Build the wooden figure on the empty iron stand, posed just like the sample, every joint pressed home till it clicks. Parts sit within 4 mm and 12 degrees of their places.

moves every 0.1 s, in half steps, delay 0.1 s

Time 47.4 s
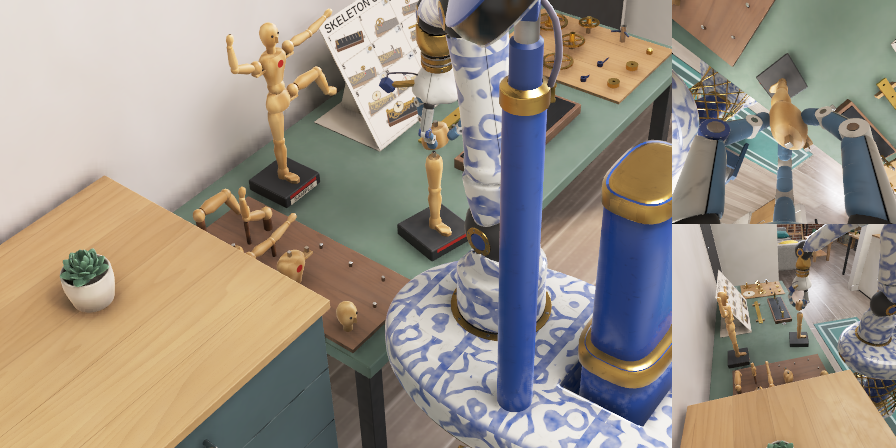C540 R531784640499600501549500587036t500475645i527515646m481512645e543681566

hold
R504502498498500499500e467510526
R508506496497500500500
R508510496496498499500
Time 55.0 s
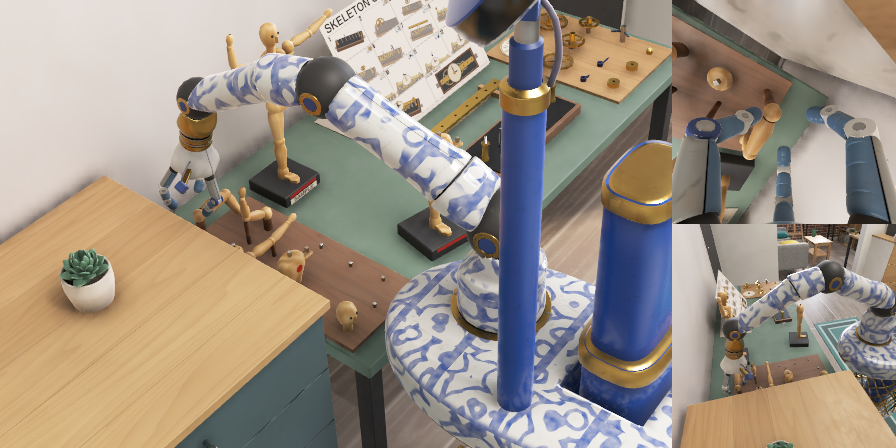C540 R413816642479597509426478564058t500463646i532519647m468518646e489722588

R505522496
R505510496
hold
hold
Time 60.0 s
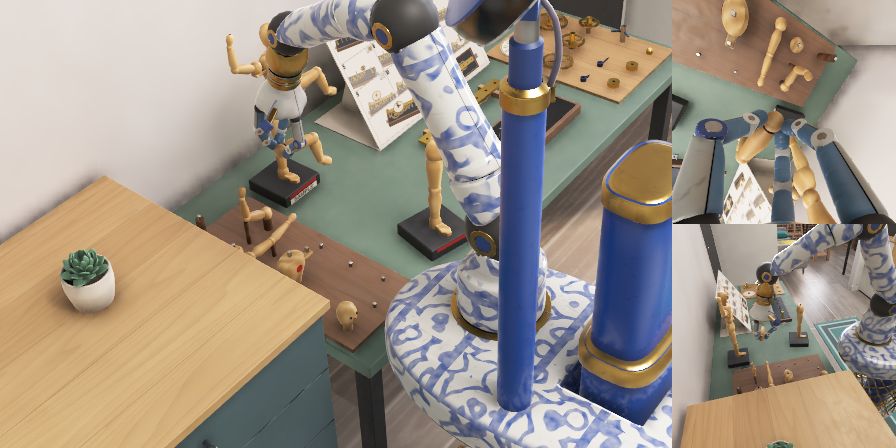C540 R463785645479597512433477571011t500471646i503502647m493501646e524688575

R627472504497508498500
R627472504497508498500
R627472504500508497500
R627474504500508497500
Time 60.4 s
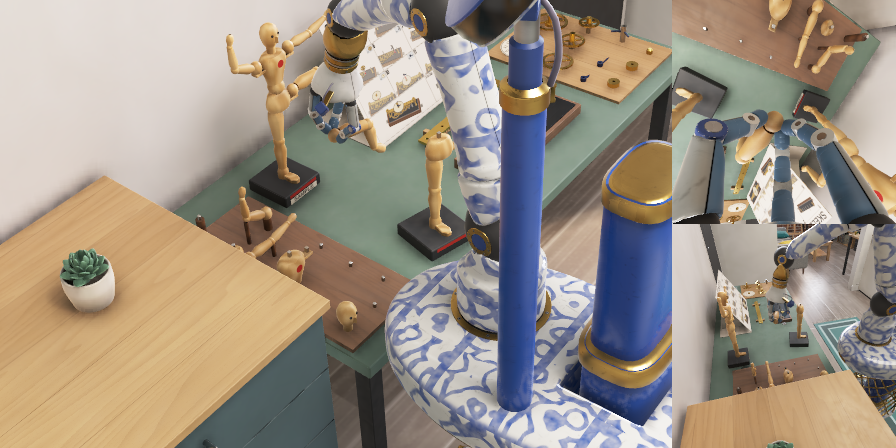C540 R485779646480597512437478574011t500471646i503502647m493501646e534683570

R627474504500508497500
R627474504498508499500
R629472505498508499500
R629472505500508497500
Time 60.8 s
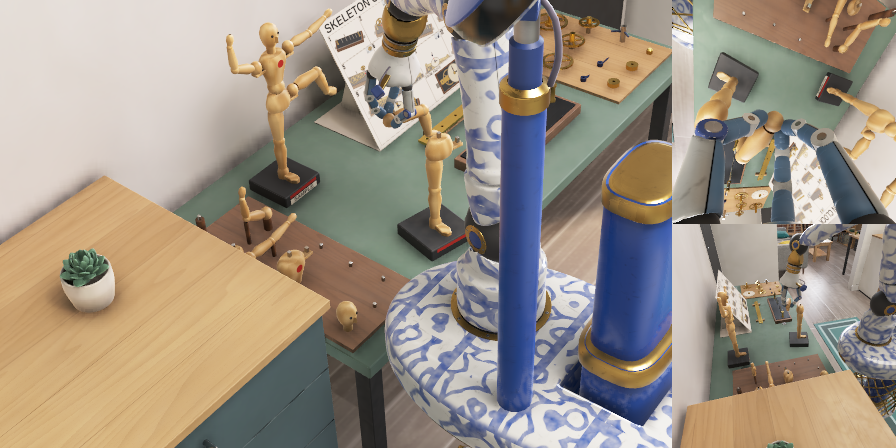C540 R514772647481597513442478578011t500471646i503502647m493501646e547680562

R624480505500506497500
R613506504498506499500
R594534503498506499500
R558550502
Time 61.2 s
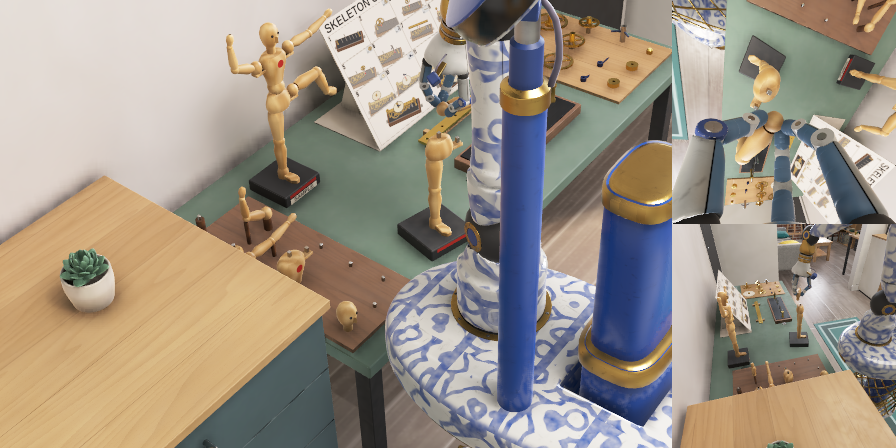C540 R537773648481597514445478581011t500471646i503502647m493501646e550679561

R523552499
R506540499
R501522498
Rt500520492i477486481m523489483
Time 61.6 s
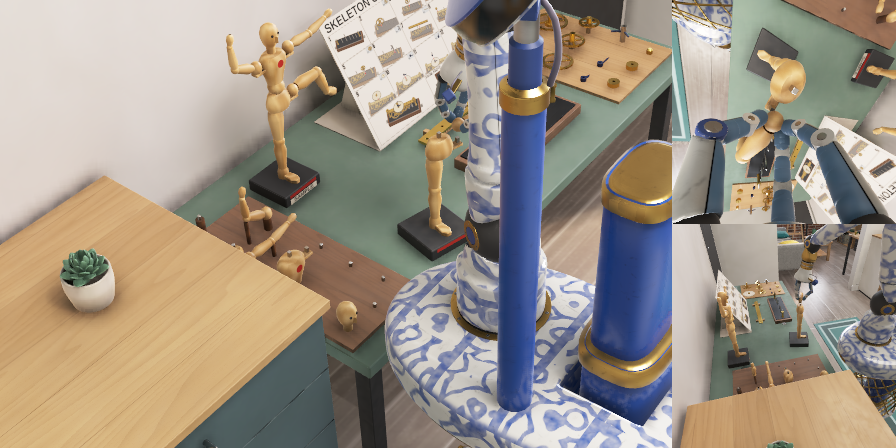C540 R539781649482597514445479581011t500471646i503502647m493501646e549680565

R502504497t500516494i481488485m519492487
R503502500
hold
hold
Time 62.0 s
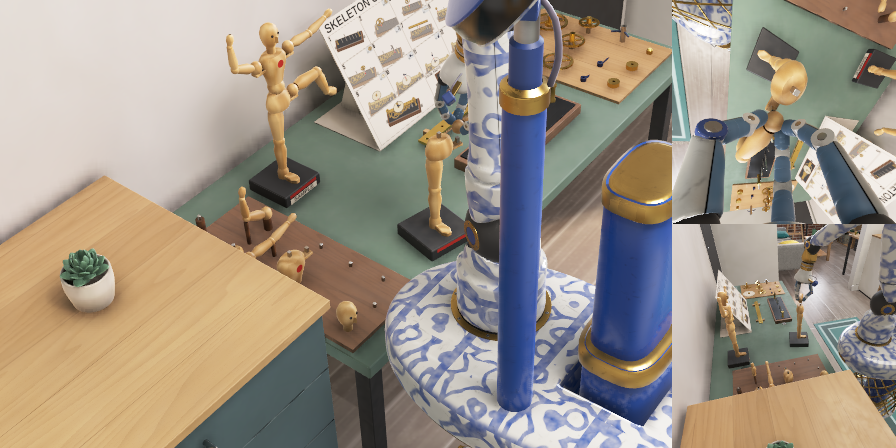C540 R539781649482597514445479581012t500470646i503503647m492502646e549680565

hold
hold
R501502498501498496500
R498502499501494491500
R498500499502490487500
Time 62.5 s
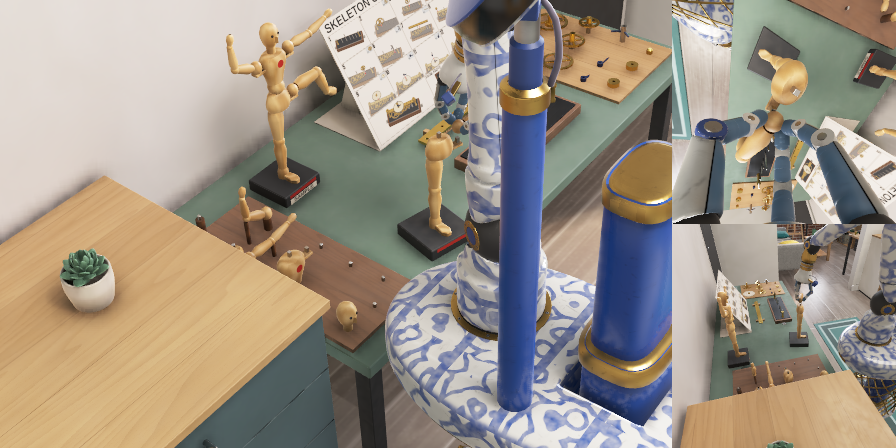C540 R539781648485598514443480580012t500470646i503503647m492502646e549680565

R498500499502490487500
R498502499502490487500
R498502499500490486500
R498500499500490486500
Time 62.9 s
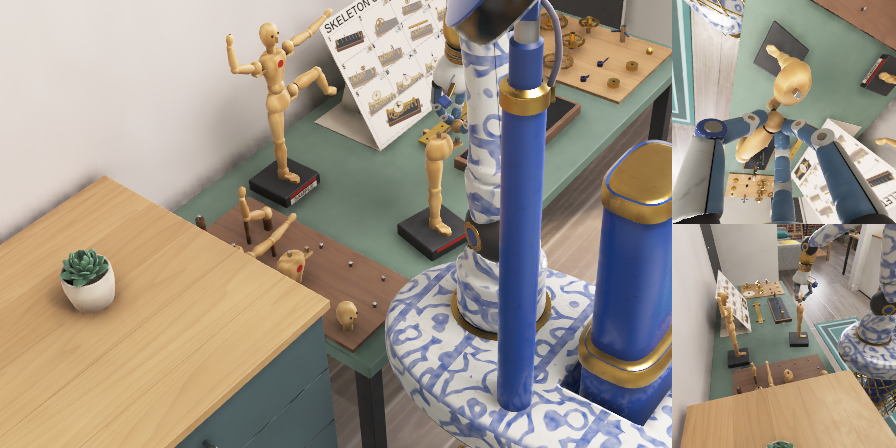C540 R538781649492599514437484576012t500470646i503503647m492502646e548680565

R498500499501492488500
R501500498502496494500
hold
hold
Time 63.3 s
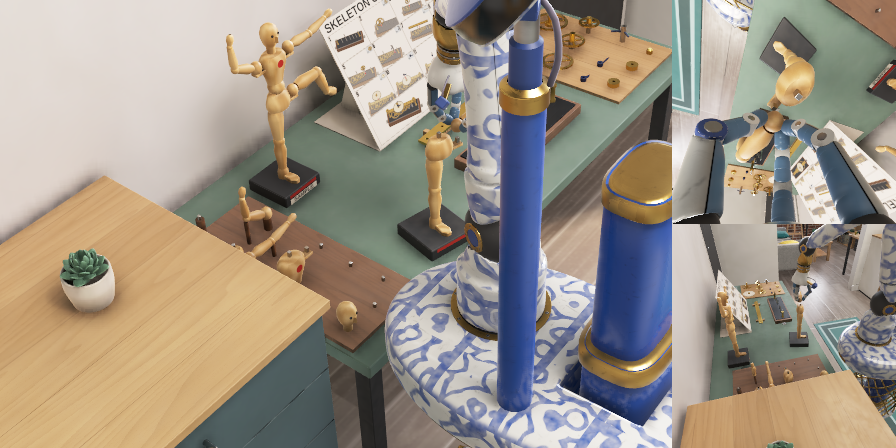C540 R538781649498599515432488573012t500470646i503503647m492502646e547680565

hold
R501502498
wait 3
R504506498501498498500
R502510497501496498500
R502514497501496498500
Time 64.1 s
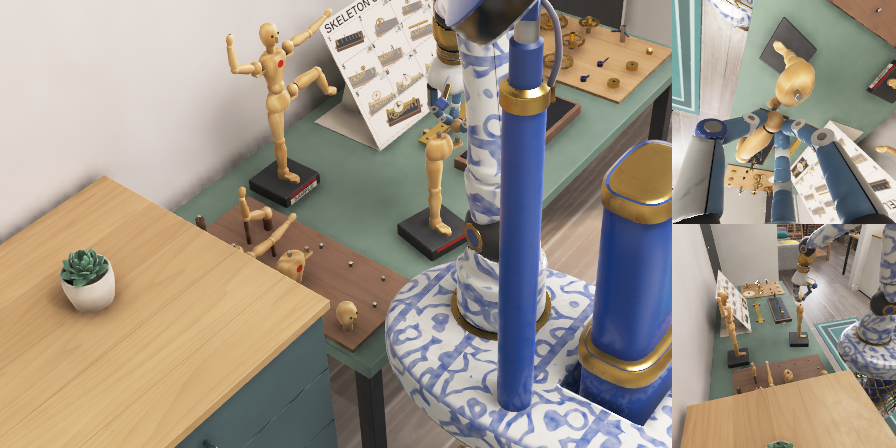C540 R538782649499599515432488572012t500470646i503503647m492502646e547680565

R502516497
R502516497
R502514497
R503512500
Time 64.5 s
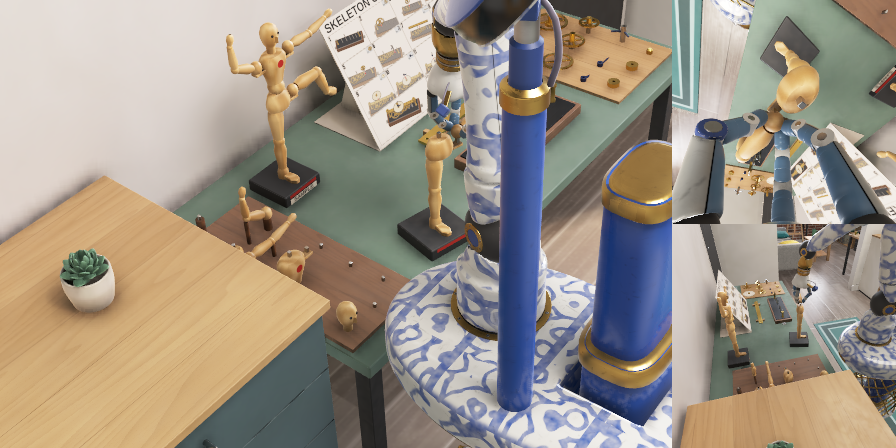C540 R538785648499599515430489571012t500470646i503503647m492502646e546680566

R503510500
hold
hold
hold
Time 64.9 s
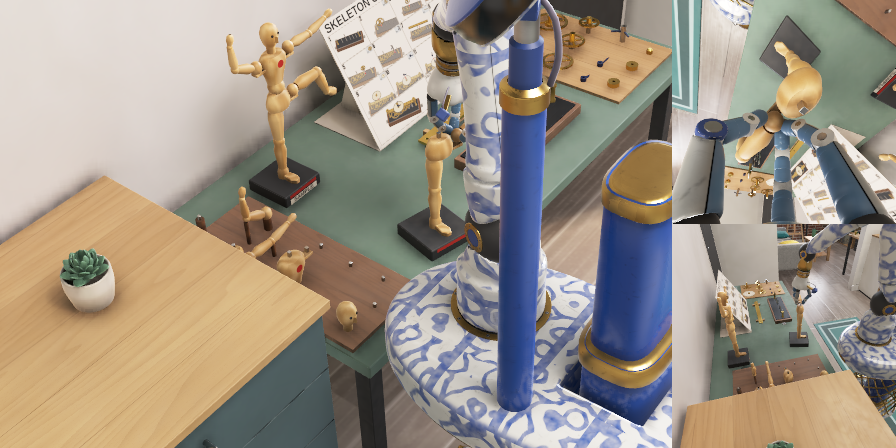C540 R538787648499599515430489571012t500470646i503503647m492502646e546681567

R504506498t500520492i477486481m524489483
R504512498t500521491i476485479m525488481
R503516500
R503518500
